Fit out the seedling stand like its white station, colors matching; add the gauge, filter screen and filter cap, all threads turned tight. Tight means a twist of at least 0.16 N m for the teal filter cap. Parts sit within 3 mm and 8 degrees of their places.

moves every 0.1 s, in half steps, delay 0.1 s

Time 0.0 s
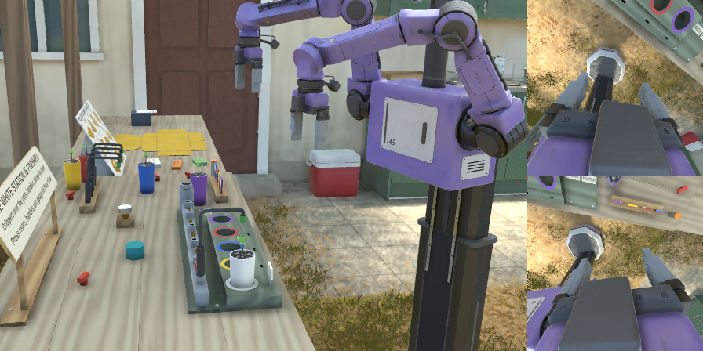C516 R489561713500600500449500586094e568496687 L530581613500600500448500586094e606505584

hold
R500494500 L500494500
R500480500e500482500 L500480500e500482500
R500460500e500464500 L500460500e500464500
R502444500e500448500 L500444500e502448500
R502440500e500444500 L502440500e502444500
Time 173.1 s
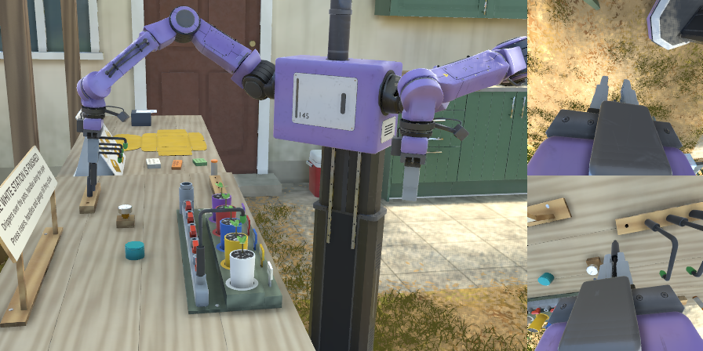C516 R382609662494600499482500598011e441509707 L579591540500600500528500596026e645523591

R608482370499500496500
R610486370
R610486368499500496500e537482424
R610488368e538486422
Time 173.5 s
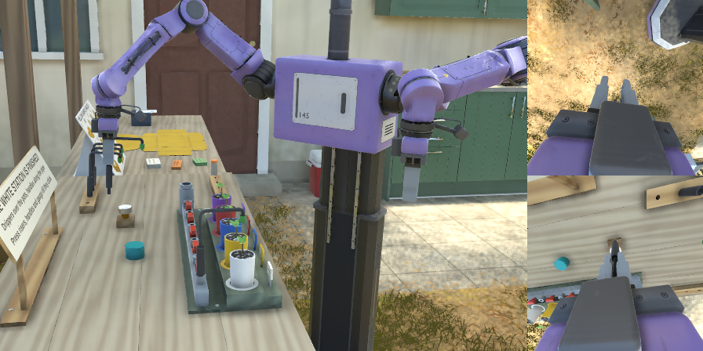C516 R400606641495600499482500598011e448503694 L579591540500600500528500596026e645523591

R610488368499500496500e538492422
R610486368e542496419
R608486368499500496500
R608486368
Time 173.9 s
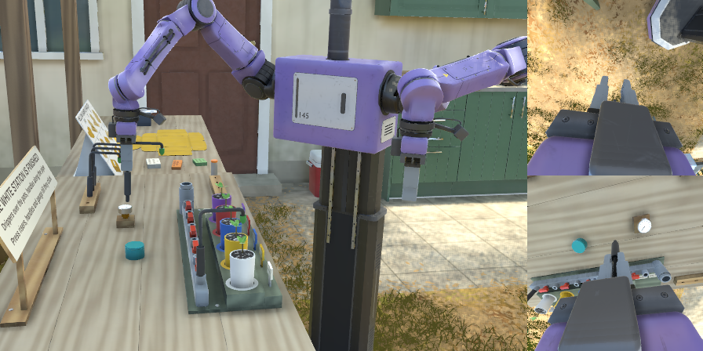C516 R415604622496600500482500598011e455502680 L579591540500600500528500596026e645523591

R608486370
R610486368500500498500
R610486368
R610486368499500496500
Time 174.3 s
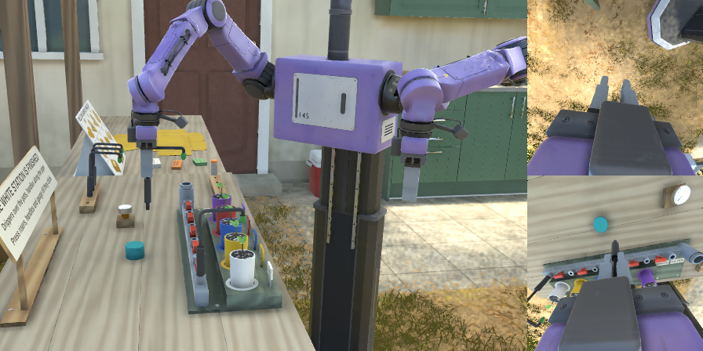C516 R433602601497600500482499598011e464505666 L579591540500600500528500596026e645523591

R608488370e549548422
R608490370e548560420
R606498372
R600516380500500498500
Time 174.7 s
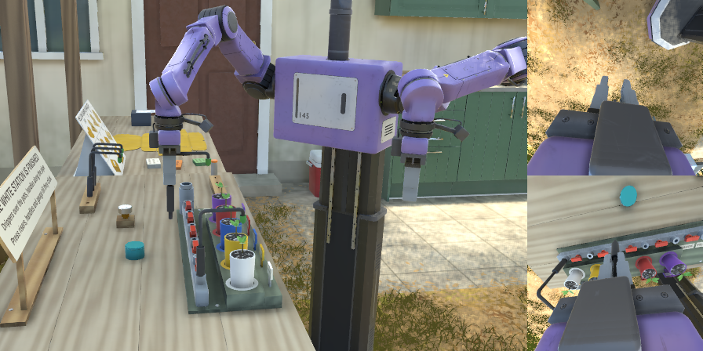C516 R451600579499600500482499598011e472514652 L579591540500600500528500596026e645523591

R588536396
R561554426
R535562457498500498500
R513552481
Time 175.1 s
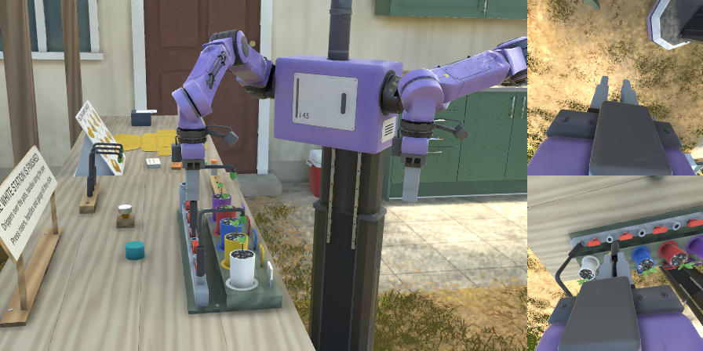C516 R465607562500600501482499598011e479530642 L579592540500600500528500596026e645523591

R501536496
R498518498
R498510500
hold
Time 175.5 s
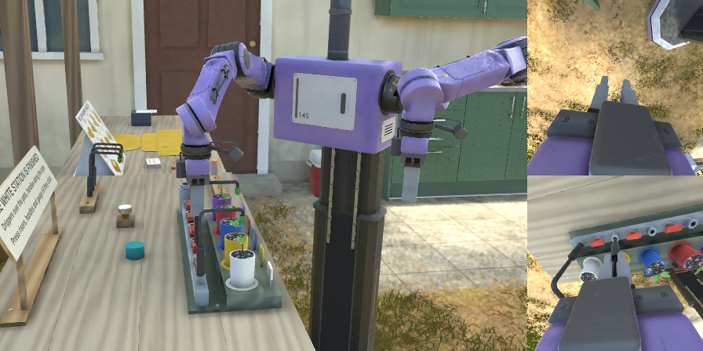C516 R465611562500600500482500598011e479533641 L579591541500600500528500596026e645523591

hold
hold
hold
hold
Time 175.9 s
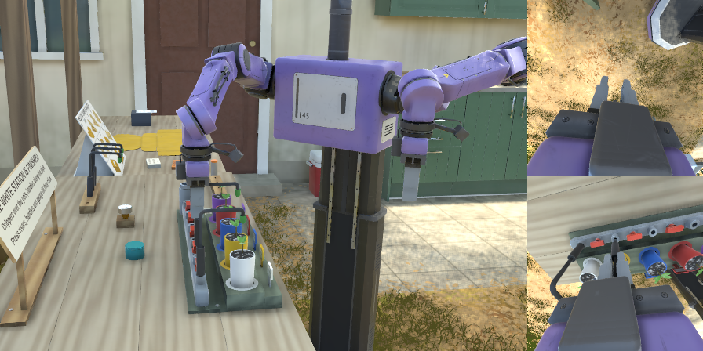C516 R465612562500600500482500598011e479533641 L579591540500600500528500596026e645523591

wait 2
R496500501
R494504501
R496508501
R498512500
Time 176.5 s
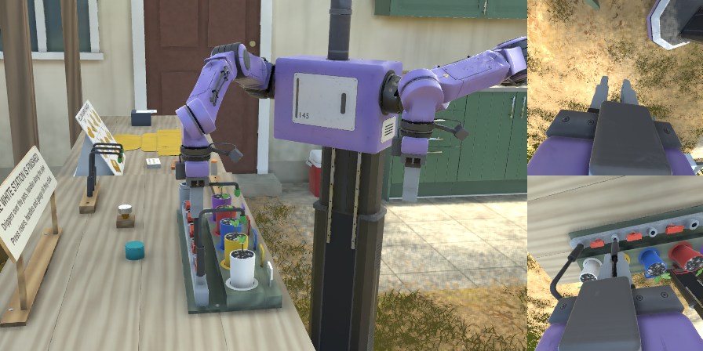C516 R465612562500600500482500598011e479534641 L579591540500600500528500596026e645523591

R500514500
R500514500
R500514502
R500514502
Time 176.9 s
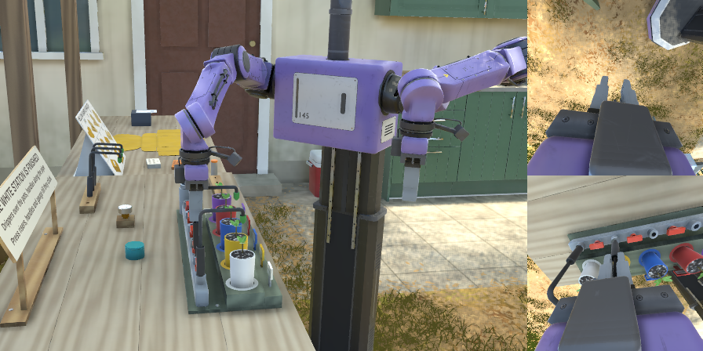C516 R465615562500600500482500598011e479535641 L579591540500600500528500596026e645523591

R500516502
R500516500
R500516500
R500514500
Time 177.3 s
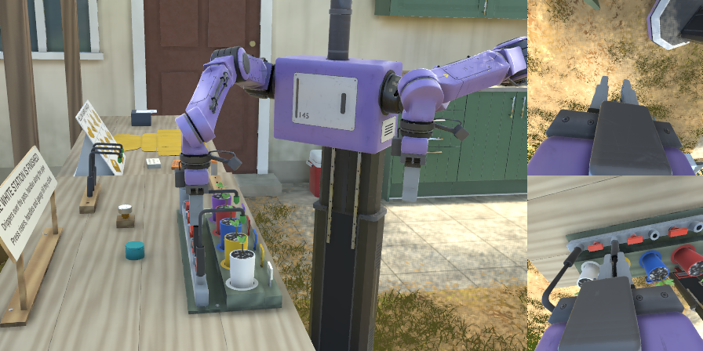C516 R465618562500600500482500598011e479536640 L579591540500600500528500596026e645523591

R500514500
R500514500
R500516500
R500522500
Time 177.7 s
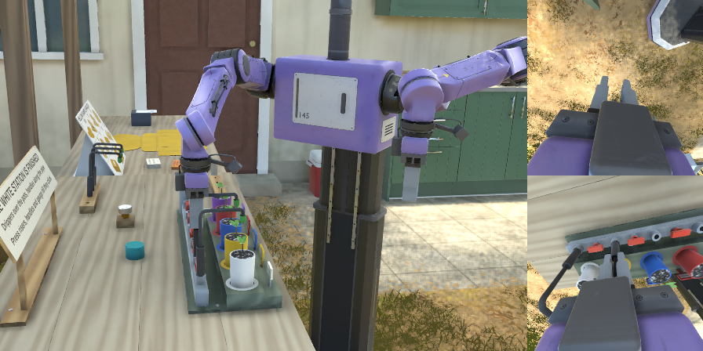C516 R465618562500600500482500598011e479537640 L579591541500600500528500596026e645523591

R498526500
R498532502
R498534502
R494528499
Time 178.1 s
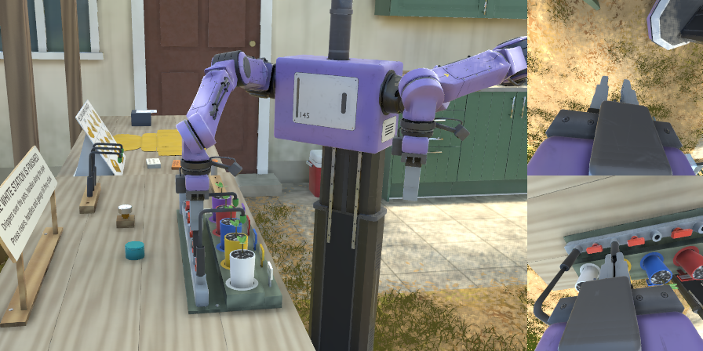C516 R465620562499600500482500598007e479538640 L579591541500600500528500596026e645523591

R494532501
R494538499
R494542499
R495506495
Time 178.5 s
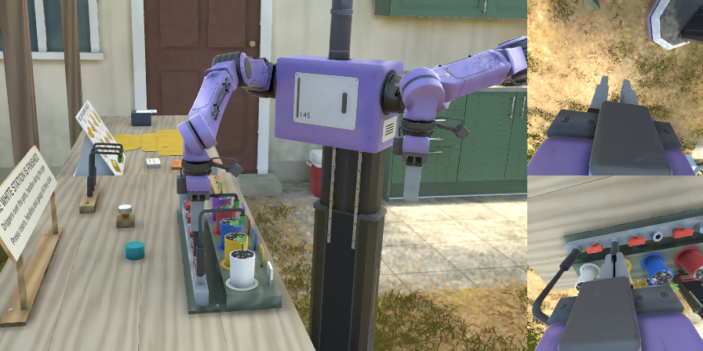C516 R465620562499600500482500598007e479540639 L580591541500600500528501596026e645523591

R493506497
hold
hold
hold
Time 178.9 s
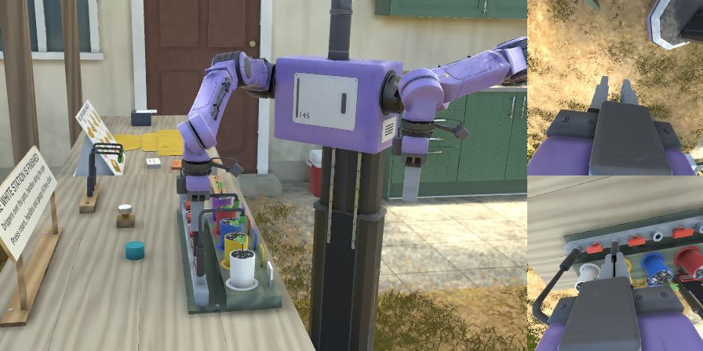C516 R465620562499600500482500598007e479538640 L579591541500600500528500596026e645523591

hold
R494504499
R494502501
R494498501
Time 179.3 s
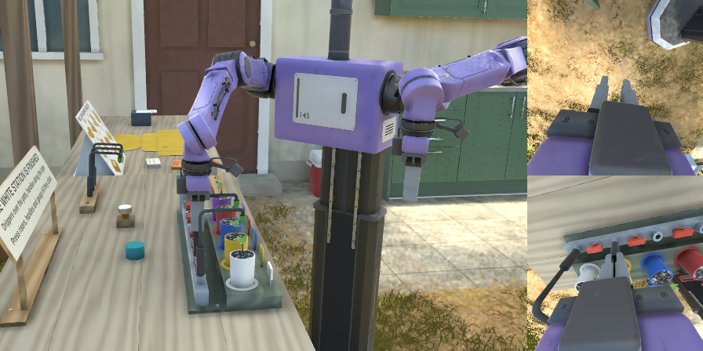C516 R465620562499600500482500598007e479538640 L579591541500600500528500596026e645523591

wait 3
R494496499
R494494499
hold
hold
R498500500500500500500
hold
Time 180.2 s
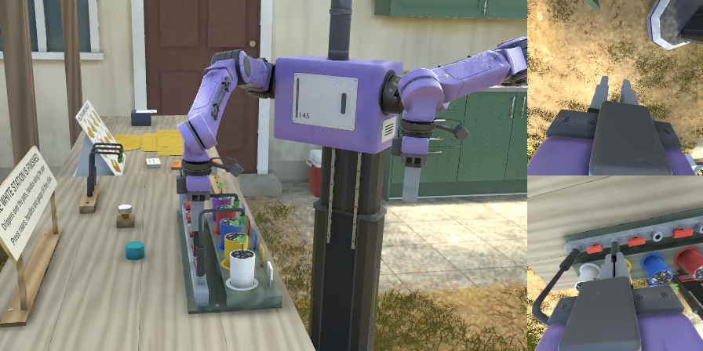C516 R465620562499600500482500598007e479537640 L579591540500600500528500596026e645523591

hold
hold
R500500500
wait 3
R500500500500500500521
hold
hold
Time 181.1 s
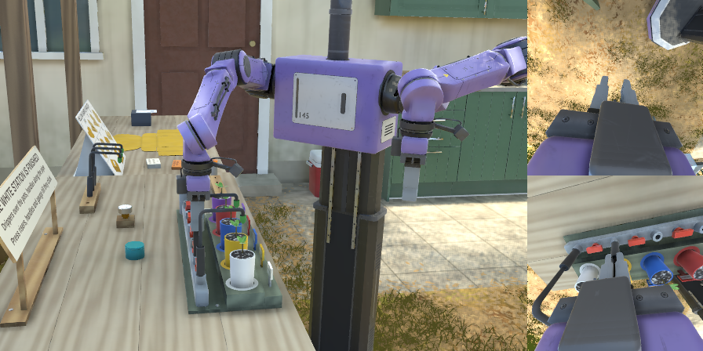C516 R465620562499600500482500598028e479537640 L579591540500600500528500596026e645523591

hold
hold
R498480500
R496450501
R494416501500500498500
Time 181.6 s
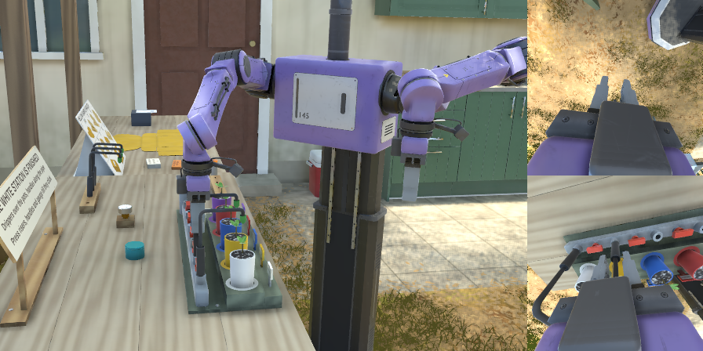C516 R465618562499600500482500598028e479536640 L579591540500600500528500596026e645523591

R496394501
R497386505
R495392507
R481404528
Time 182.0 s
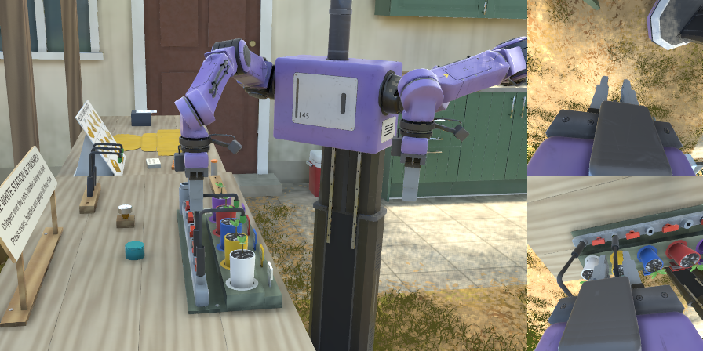C516 R464602562500600500482500598028e479527643 L579591540500600500528500596026e645523591

R460420556500500502500
R435440589
R416462617500500502500
R405482634e451410597
